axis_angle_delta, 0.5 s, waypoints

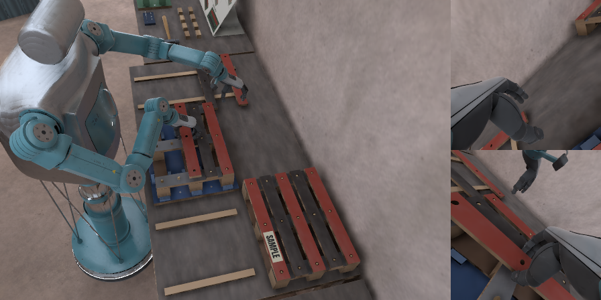R 403 104 128, 0 0 -100, 96 29 0, 40, tips 15 17 124, 21 72 126, 4 72 125. L 579 320 148, 0 0 -100, -96 -28 0, 69, tips 15 -5 124, 21 -89 126, 4 -88 126. Base. Camera 557 -851 1245, 0 63 -78, 100 6 5

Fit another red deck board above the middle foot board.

right position: 0.0 0.0 -0.4; rotation: 0.65 0.55 0.53 0.4; gripper: 2.4; thumb: 0.1 1.8 -0.3; index: 0.0 -1.2 -0.3; middle: 0.0 -0.7 -0.2
left position: 0.0 0.1 0.1; rotation: 0.12 -0.47 0.88 0.7; gripper: 6.9; thumb: 0.0 0.0 0.0; index: 0.0 0.0 0.0; middle: 0.0 0.0 0.0
base: 0.0 0.0 0.0
